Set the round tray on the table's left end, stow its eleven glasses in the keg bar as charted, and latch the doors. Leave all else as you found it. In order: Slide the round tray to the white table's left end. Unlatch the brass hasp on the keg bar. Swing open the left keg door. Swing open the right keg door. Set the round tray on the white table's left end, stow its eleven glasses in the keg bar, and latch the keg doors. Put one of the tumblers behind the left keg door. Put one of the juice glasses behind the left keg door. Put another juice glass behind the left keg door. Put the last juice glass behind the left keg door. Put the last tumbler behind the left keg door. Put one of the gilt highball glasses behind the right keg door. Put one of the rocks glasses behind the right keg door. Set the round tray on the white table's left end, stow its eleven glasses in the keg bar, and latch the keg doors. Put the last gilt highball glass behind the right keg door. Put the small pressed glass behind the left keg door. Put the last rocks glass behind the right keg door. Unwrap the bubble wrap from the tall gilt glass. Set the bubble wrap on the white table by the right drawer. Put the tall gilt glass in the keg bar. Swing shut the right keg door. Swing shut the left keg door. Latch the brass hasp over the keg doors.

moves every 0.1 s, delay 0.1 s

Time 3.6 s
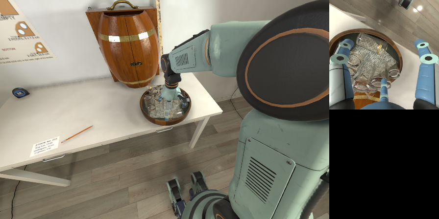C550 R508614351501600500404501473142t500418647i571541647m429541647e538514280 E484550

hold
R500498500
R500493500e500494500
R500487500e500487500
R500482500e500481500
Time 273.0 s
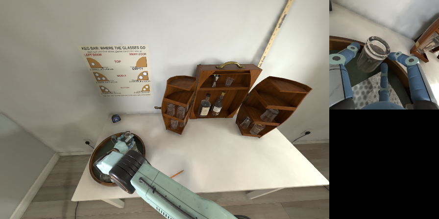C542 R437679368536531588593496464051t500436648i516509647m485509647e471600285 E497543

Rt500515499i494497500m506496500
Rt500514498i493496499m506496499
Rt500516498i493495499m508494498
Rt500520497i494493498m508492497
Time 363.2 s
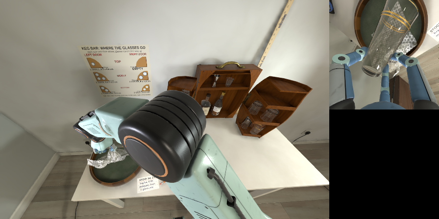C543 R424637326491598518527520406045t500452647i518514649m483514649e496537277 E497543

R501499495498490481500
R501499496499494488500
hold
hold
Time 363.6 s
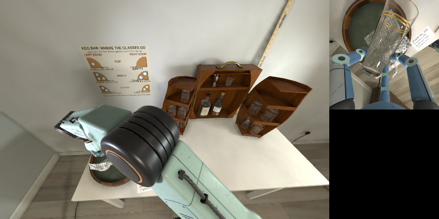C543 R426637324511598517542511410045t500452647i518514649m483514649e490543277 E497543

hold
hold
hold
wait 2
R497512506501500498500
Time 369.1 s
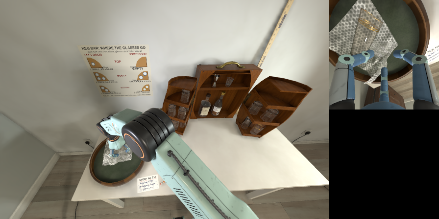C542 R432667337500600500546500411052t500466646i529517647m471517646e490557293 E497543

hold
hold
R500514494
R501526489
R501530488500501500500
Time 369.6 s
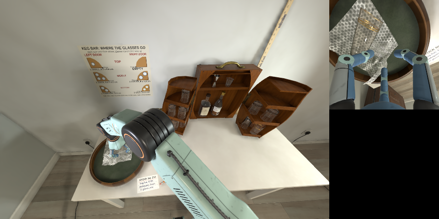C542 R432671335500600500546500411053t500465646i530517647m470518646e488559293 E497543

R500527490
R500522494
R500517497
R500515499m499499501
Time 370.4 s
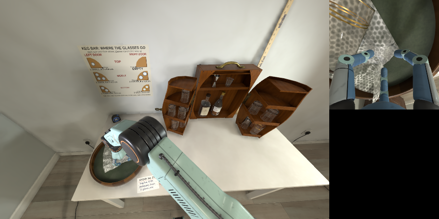C542 R432687331500600500545500411053t500465646i530518647m470517647e485567294 E497543

R500505501
Ri500499500
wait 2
Rt500504500i496497500m504497500
hold
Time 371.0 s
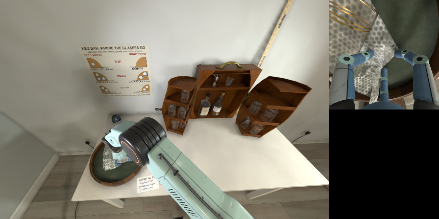C542 R432688331499600500545501411053t500466646i530518647m470517647e485567294 E497543

Rt500504500i496497500m504497500
Rt500505500i495497500m505497500
Ri495497500
Rt500501500i495496500m505496500
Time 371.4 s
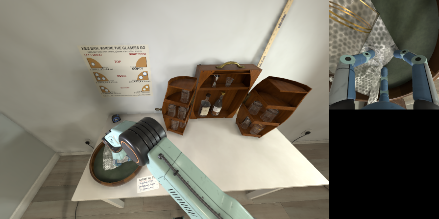C542 R431688331499600500545501411049t500468647i528517647m472517647e485567294 E497543

Ri494496499m506496499
Rt500500499i494496499m502498499
Ri494496499m501499499
Ri494496499
Rt500499500i494497499
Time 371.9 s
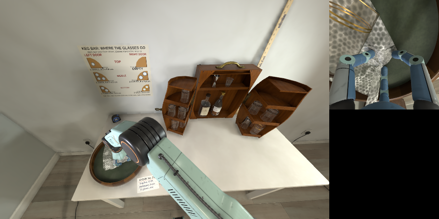C542 R432688331500600500545501411045t500467646i524514647m473516647e485567294 E497543

Ri495497500m500499500
Ri495497500
Ri495497500
Ri497498499m502499500
Rt500512497i484491492m516491494
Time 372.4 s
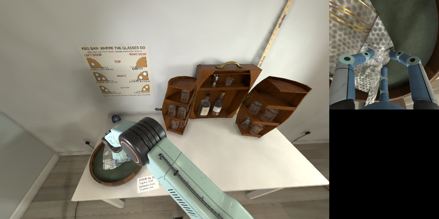C542 R432688331500600500545501411042t500466646i520511647m473516647e485567294 E497543

Rt500522492i473484483m528484486
Rt500528488i468481476m533481479
Rt500525489i474484480m526484483
Rt500522490i479488484m522486485
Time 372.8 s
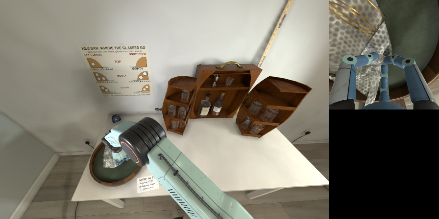C542 R431688331499600501545501411012t500479643i505501640m487507641e485567294 E497543

Rt500520491
Ri478490485m523488486
Rt500519491i478491484m523488485
Rt500519490i477491483m524488484
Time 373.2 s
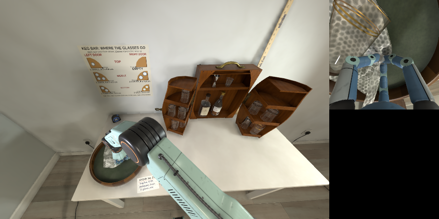C542 R431688332499600501545502411008t500482643i505499641m488505642e485567294 E497543

Rt500520490i476490482
Rm524488483
hold
Rt500520489m525488482
Ri475490481
hold
hold
hold
Rt500521489
hold
hold
Rt500521488m526487482
Ri475489480
hold
Rm526487481
Ri474489480
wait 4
R500498500
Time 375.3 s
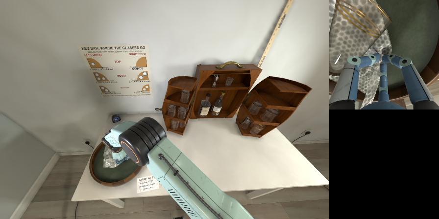C542 R431688332499600501545501411008t500482644i505499642m488505643e485567294 E497543

R500494500
R500490501
R500488502t500519490i477491483m524489484
R499488502t500514494i483494489m518493490
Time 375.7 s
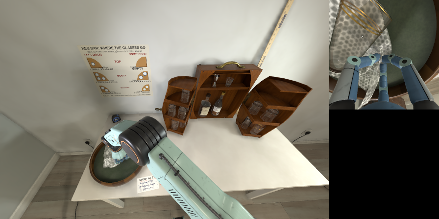C543 R432685332500600500545501411008t500482644i505498642m488504643e486565293 E497543

R499490501t500508497i489498495m511497495
R499493500
Rt500509496i488497494m512496494
R500500500
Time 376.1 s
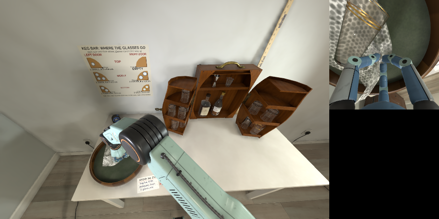C543 R431681332500600500545500411008t500482645i505499643m487505644e486564293 E497543

hold
hold
R499494502
R498488503
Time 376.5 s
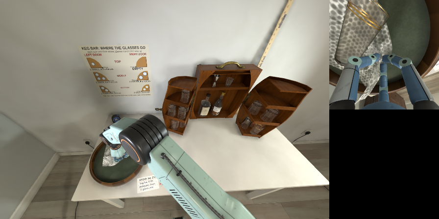C543 R431680332500600500545500411008t500482645i505499643m487505644e486563293 E497543

R497485504
R497485504
R497485504
R497485504
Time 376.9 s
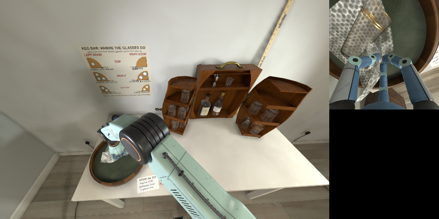C543 R430674334500600500545500411008t500482645i505499643m487505644e487561293 E497543

R498486504
R497488504
R497489505t500511495i486496492m514494493
R496490506t500514493i483494489m517492490
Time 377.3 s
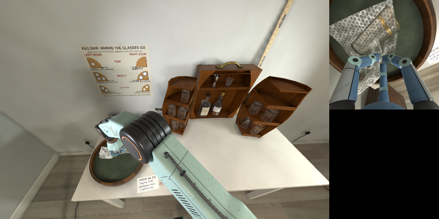C543 R429668336500600500545500411008t500482645i505499643m487505644e488560292 E497543

R497491506t500516492i480492487m521491488
R496491506t500519490i477491484m523489485
R497491506t500521488i474489480m526487481
R497491505t500524486i472488477m529486478
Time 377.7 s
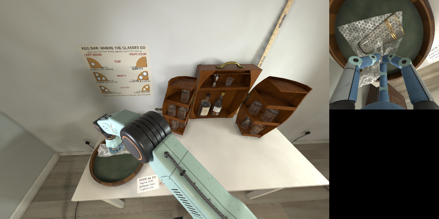C543 R427664339500600500545500411007t500483645i505499643m488504644e488560293 E497543

R497491505
R496491505
R498495504
hold
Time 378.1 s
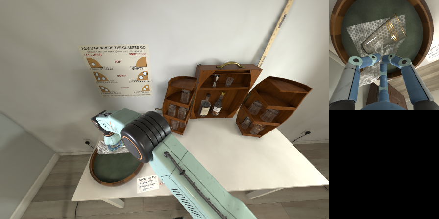C543 R426661341500600500545500411007t500483645i505499643m488504644e488561293 E497543

R500500500
hold
R501500500
R505503501
R510507502
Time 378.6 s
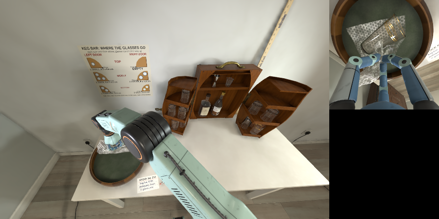C542 R427662341500600500545500411007t500483645i505499643m488504644e488561293 E497543

R512508502
R512508502
R512508501
R512507500
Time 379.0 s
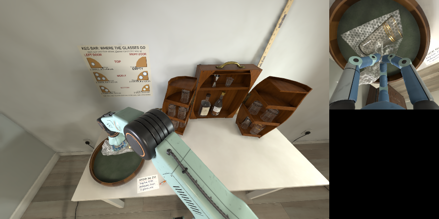C543 R432666342500600500545500411007t500483645i505499643m488504644e490559295 E497543

R513506499
R514506499
R514506499
R514506499
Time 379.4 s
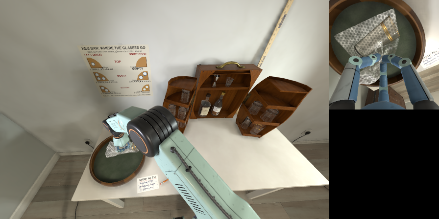C542 R438668341500600500545500411007t500483645i505499643m488504644e493557295 E497543

R514506499
R513505499t500521488i474489480m526487481
R512504499t500515492i480492487m520491488
R511502499t500509496i487496494m513495494
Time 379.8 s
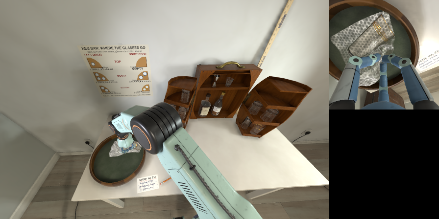C542 R443670341500600500545500411007t500483645i505499643m488504644e495555296 E497543

R511501499i487496493
R511501499t500510495i486496493
R511501499t500511495
R511501500
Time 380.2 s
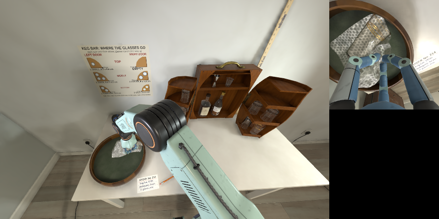C542 R448671340500600500545500411008t500482646i505499644m487505645e497552296 E497543

R511501500m514494492
R511501499
R511501499m515494492
R510501500t500512494
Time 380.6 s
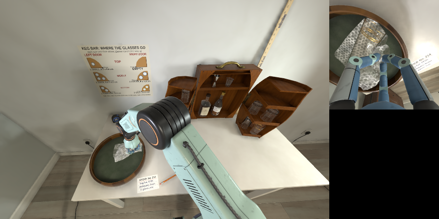C542 R453671340500600500545500411008t500482646i505499644m487505645e500550296 E497543

R506501500
hold
hold
hold
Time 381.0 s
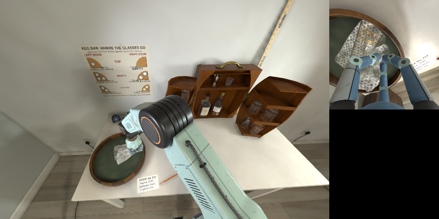C542 R454672340500600500545500411008t500482646i505499644m488505645e500549296 E497543

Ri485495492
hold
R503500503
R506500507
R508501509
R508501509
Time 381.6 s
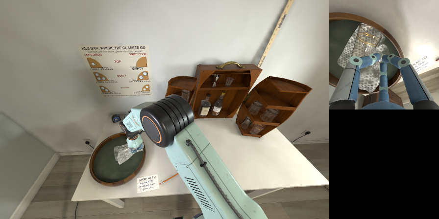C542 R456672342500600500545500411008t500482646i505499644m487505645e501550298 E497543

R508501509t500514493i483494489m517492490
R508501509t500512494i485495491m515494492
R508501509
R508500508
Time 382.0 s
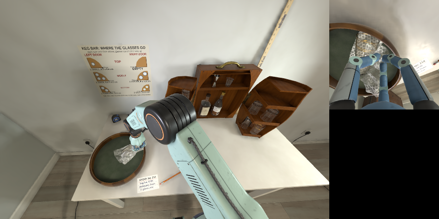C542 R460672346500600500545500411008t500482646i505499644m487505645e503550300 E497543

R508500507
R509500507
R509500507
R509500507
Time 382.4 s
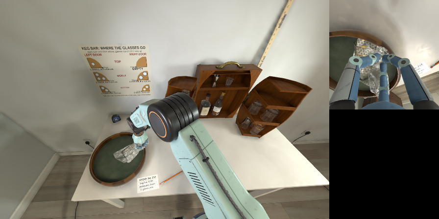C542 R463672349500600500545500411008t500482646i505499644m487505645e505550301 E497543

R509501507
R508501506
R508501506
R508500506
